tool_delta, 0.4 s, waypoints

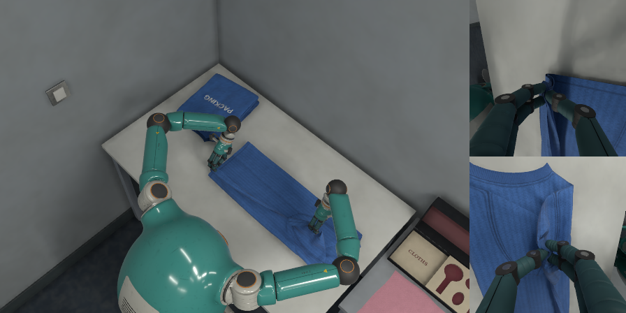R 313 1690 793, -20 96 -20, -69 -28 -66, 0, tips 0 -7 145, 12 4 146, -12 5 146. L -90 1737 1110, -32 90 -31, 64 44 62, 0, tips 0 4 146, 12 -11 146, -12 -10 147. Base. Camera 1801, 0 83 56, 100 0 0

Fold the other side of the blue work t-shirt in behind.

R499474517491500500501t500528481i500476487m500477487 L500508505510500500500t500469479i500523489m500525487 B500500500
